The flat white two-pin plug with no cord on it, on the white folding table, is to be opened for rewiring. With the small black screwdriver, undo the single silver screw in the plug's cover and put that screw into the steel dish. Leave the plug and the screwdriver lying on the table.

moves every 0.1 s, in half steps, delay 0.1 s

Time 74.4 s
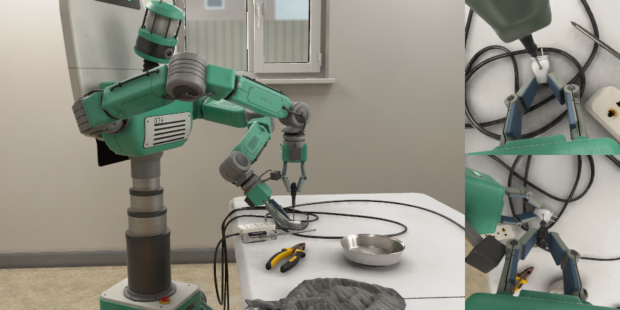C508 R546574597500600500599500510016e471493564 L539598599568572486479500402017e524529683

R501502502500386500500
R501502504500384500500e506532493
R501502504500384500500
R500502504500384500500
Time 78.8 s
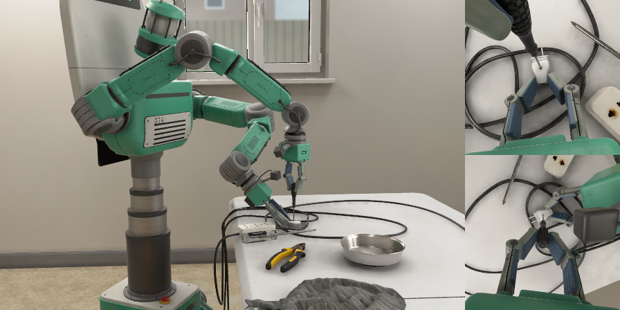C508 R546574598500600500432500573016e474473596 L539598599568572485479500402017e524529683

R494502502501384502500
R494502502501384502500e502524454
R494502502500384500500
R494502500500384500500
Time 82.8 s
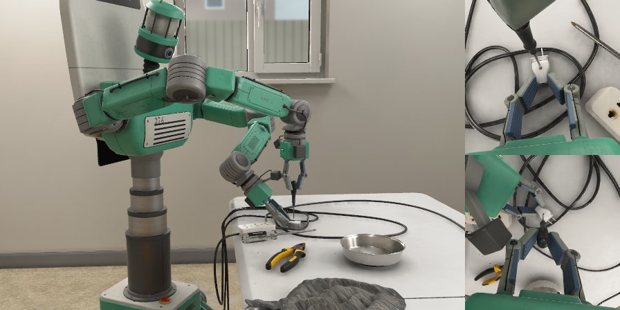C508 R546572596500600501598500518016e471494563 L539598599568572486479500402017e524529683

R497496503498612501500
R497498503498612501500
R498496505499614498500e502482516
R495496504500614500500
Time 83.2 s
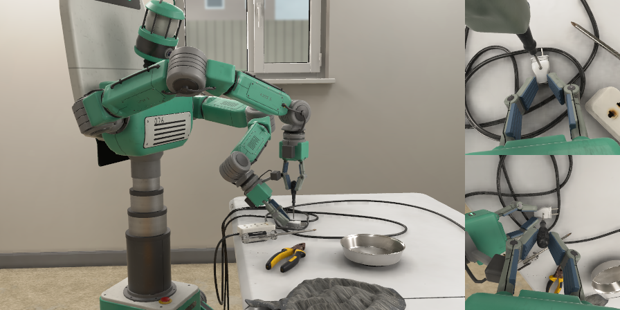C508 R545572597500600500580500440016e471489567 L539598599568572485479500402017e524529683

R495496504500612500500e505486519
R498496507500612500500
R498496507500612500500e505486524
R500496504500612500500
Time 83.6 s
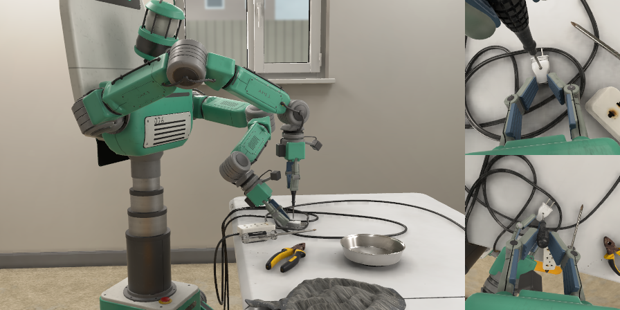C508 R545572597500600500509500400016e471484570 L539598599568572485479500402017e524529683

R500496504500614500500
R502496506500614500500e508488531
R502496506498612501500
R501498504498612501500
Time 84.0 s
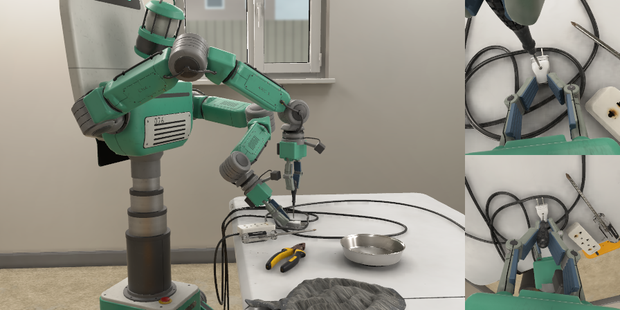C508 R545572598500600500432500427016e472479577 L539598599568572485479500402017e524529683

R501496504500612500500e507490534
R501496502500612500500
R502496499499614498500e507494534
R501496502499614498500
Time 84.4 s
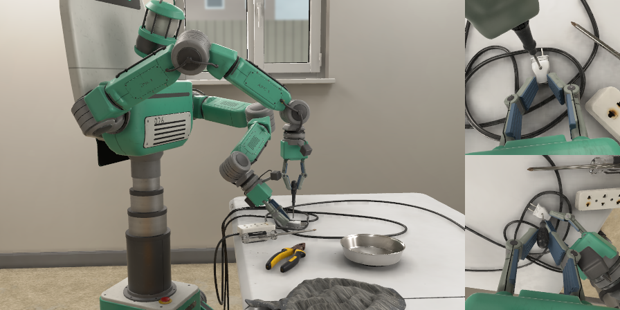C508 R546572598500600500400500501016e473475585 L539598599568572486479500402017e524529683

R501496502500612500500
R502496499500612500500e510500537
R500498500500604500500
R498504501500566500500
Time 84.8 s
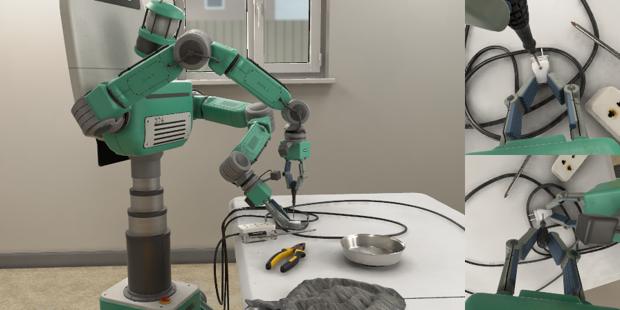C508 R546572598500600500433500575016e473473593 L539598599568572485479500402017e524529683

R499512503498516501500
R499510503498458501500
R497502503500412500500
R495502504500390500500e500518451
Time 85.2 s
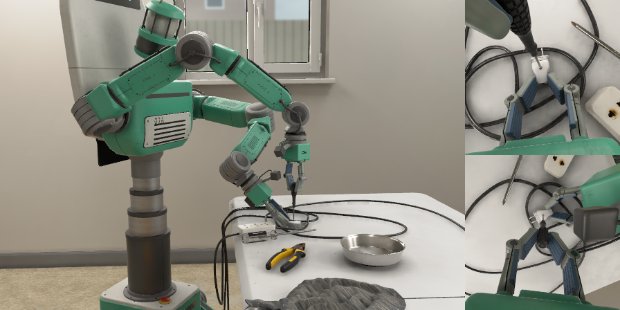C508 R546573598500600499432500573016e474473595 L539598599568572485479500402017e524529683

R494502502500384500500
R494502502501384502500
R494502502501384502500
R494502500501384502500e500528455
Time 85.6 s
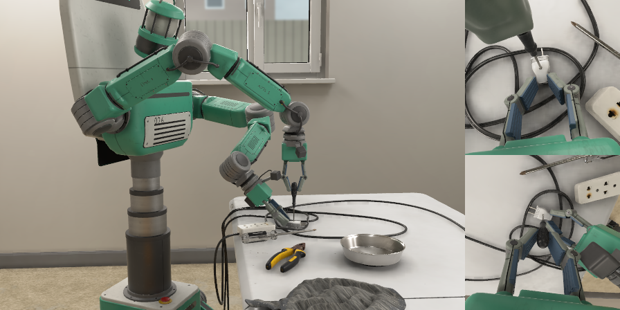C508 R546573598500600499400500499016e473475587 L539598599568572485479500402017e524529683

R494502500501384502500
R494502500501386502500
R494502500500386500500e502532461
R495502498500384500500
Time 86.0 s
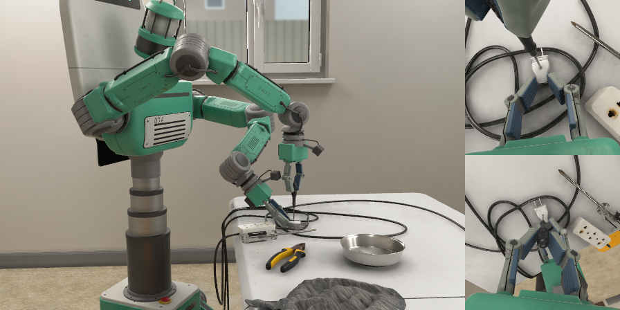C508 R545573598501600500433500426016e472479579 L539598599568572485479500402017e524529683

R495502498501384502500
R497502497501384502500e503536469
R497502499498384501500
R497502499498384501500e503536475
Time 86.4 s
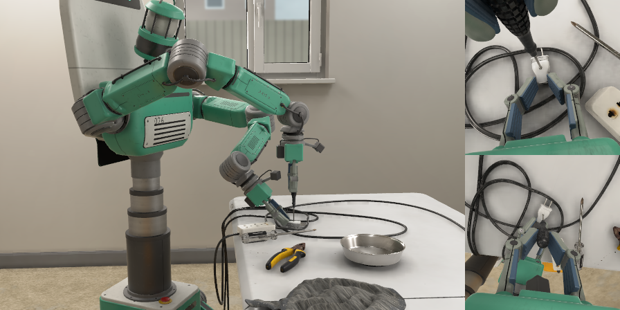C508 R545573597501600500511500401016e471483571 L539598599568572485479500402017e524529683

R499502498498384501500
R499502498501386502500
R499502498501386502500e504536481
R500502500500384500500
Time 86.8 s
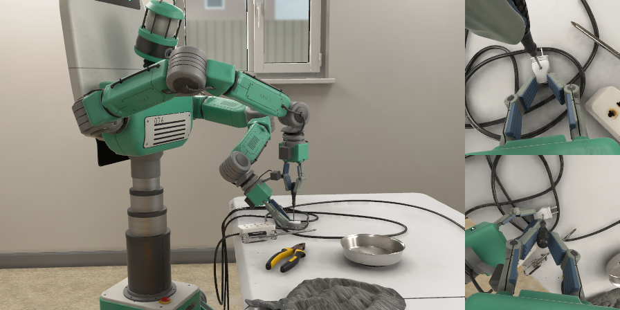C508 R545573597500600500580500441016e471488567 L539598599568572486479500402017e524529683

R500502500500384500500
R500502500500384500500e506532489
R503502501500384500500
R501502502500384500500
